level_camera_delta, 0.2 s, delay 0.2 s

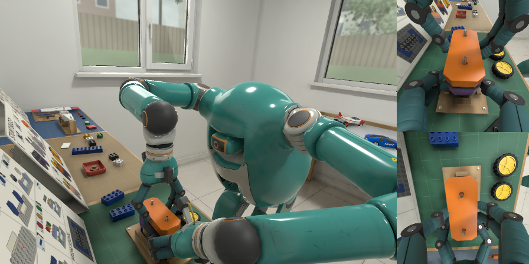R -72 359 464, 0 100 1, 78 0 63, 47, tips 0 -32 145, 12 31 146, -12 31 146. L -43 399 427, -51 58 64, 78 1 62, 45, tips 0 32 145, 12 -31 146, -12 -30 146. Base. Camera 1255, 2 31 95, 100 -6 0

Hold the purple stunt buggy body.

R499504499500500500501t500498500i500502500m500502500 L500505500500500499485t500467488i500525492m500525492 B500500500
